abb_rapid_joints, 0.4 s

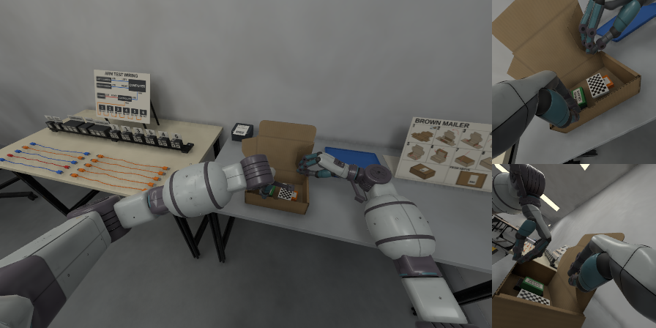R joints 54 24 -18 80 111 -63 -74, 787 -80 140, 21 74 -64, 17 61 77, 0, tips 21 49 153, 30 64 155, 6 62 153. L joints 69 36 -60 118 24 -90 63, 666 53 93, 0 0 -100, -100 1 0, 0, tips 21 -49 153, 30 -63 155, 6 -63 153. Torso joints 467. Base. Camera 202 20 655, 73 18 -66, 24 -97 0
T_ROB_R: MoveAbsJ [54.1,24.5,-18.5,80.4,111.0,-63.0,-74.3], vmax, fine, tool0;
T_ROB_R: g_MoveTo 0.0;
T_ROB_R: Set_thumb [20.5,49.2,152.8];
T_ROB_R: Set_index [29.9,64.4,154.6];
T_ROB_R: Set_middle [6.2,61.9,152.8];
T_ROB_L: MoveAbsJ [69.3,35.5,-60.2,118.0,23.9,-89.8,63.2], vmax, fine, tool0;
T_ROB_L: g_MoveTo 0.0;
T_ROB_L: Set_thumb [20.7,-48.9,152.9];
T_ROB_L: Set_index [29.5,-63.4,154.7];
T_ROB_L: Set_middle [5.8,-62.9,153.3];
Set_torso [467.3];
Set_base [0.0,0.0,0.0];

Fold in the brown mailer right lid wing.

T_ROB_R: MoveAbsJ [53.3,24.9,-18.0,81.6,110.9,-63.1,-73.9], vmax, fine, tool0;
T_ROB_R: Set_thumb [21.4,52.6,151.6];
T_ROB_R: Set_index [29.6,62.7,153.6];
T_ROB_R: Set_middle [6.1,62.7,153.2];
T_ROB_L: MoveAbsJ [68.9,35.5,-60.4,117.6,23.7,-89.4,63.2], vmax, fine, tool0;
T_ROB_L: Set_thumb [21.9,-54.2,151.6];
T_ROB_L: Set_index [29.3,-59.5,153.6];
T_ROB_L: Set_middle [5.9,-62.2,153.4];
Set_base [-0.1,0.0,0.0];
